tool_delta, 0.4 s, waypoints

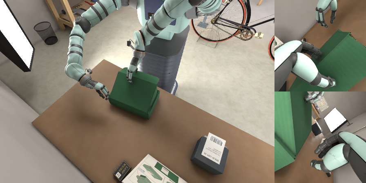R -200 643 404, 29 90 -34, 84 -41 -35, 15, tips 12 26 104, 18 53 105, 4 53 106. L -49 601 510, 1 100 2, 44 -2 90, 60, tips 12 -3 105, 18 -76 105, 3 -76 105. Base. Camera 761, -4 83 56, 100 5 0

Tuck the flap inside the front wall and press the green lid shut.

R508545571498511502501t500500500m500500500 L500500500500500500499t501500499m500501500 B500500500
